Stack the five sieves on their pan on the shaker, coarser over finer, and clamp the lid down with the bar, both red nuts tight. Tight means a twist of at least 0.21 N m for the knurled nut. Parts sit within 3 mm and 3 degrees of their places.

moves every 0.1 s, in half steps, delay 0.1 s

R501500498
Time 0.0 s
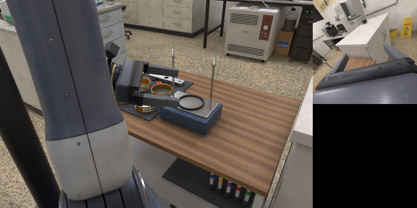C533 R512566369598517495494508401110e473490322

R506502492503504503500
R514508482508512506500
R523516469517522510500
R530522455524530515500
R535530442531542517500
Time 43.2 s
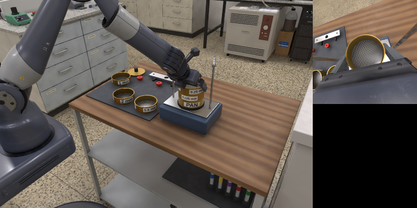C533 R535618459539573556582500443103e456513411

hold
hold
R498502499498500500510
R498500499
R498498500500500500500
hold
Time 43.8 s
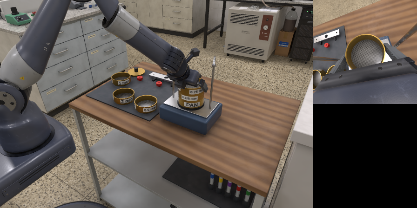C533 R535618459539573556582500443110e456513411

hold
hold
R500498498
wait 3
R491482488
R479466472
R468452454
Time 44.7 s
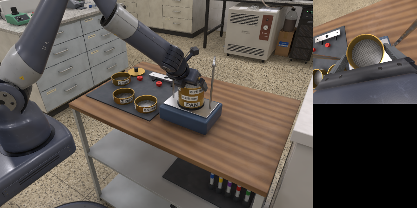C533 R533614456539573556582500443110e453510409

R456452447
R435468463
R419494491500498500500
R418520520498496500500
R419538539
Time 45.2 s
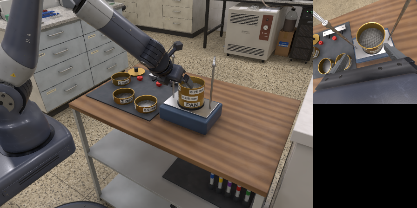C533 R515609451539573556583500444110e440500405

R420544545499496502500
R420546545499494502500
R421548540500494500500
R421550538498494500500
R422554536499492502500
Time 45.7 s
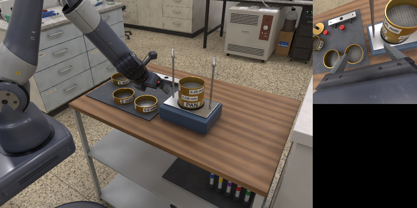C533 R493623463535575556585500448110e440502415

R428556534499492502500
R452556531498494500500
R478550526
R494538516500498500500
R500522508
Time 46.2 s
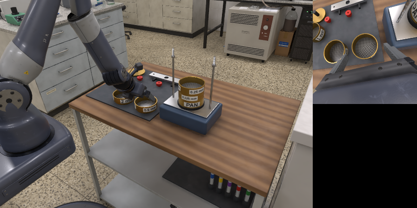C533 R482637471532576557587500452110e445510426

R501512506
R501506504
hold
hold
R504514509
R511528520
